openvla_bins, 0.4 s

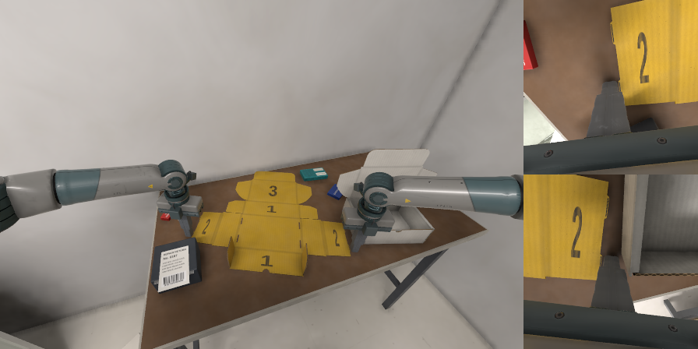R 311 243 679, 4 79 61, 99 4 -11, 0. L -260 206 726, -4 79 62, 99 10 -6, 0. Base. Camera 620, 0 -79 -61

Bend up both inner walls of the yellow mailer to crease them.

117 146 105 128 139 137 0 125 128 128 128 139 136 0 128 128 128
